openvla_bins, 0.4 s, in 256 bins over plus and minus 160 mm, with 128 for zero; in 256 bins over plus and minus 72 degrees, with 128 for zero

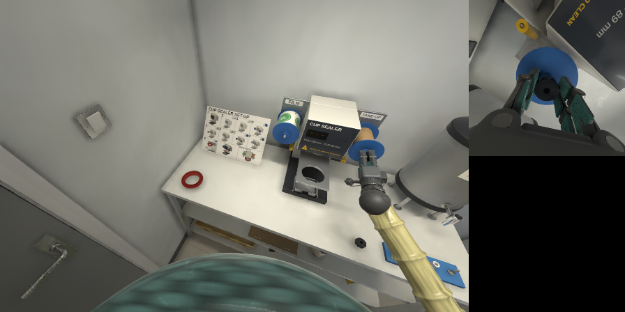R 572 8 747, 38 -66 65, -35 -75 -56, 39. Base. Camera 840, 0 -70 -72

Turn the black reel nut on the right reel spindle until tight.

128 128 128 114 154 103 122 128 128 128
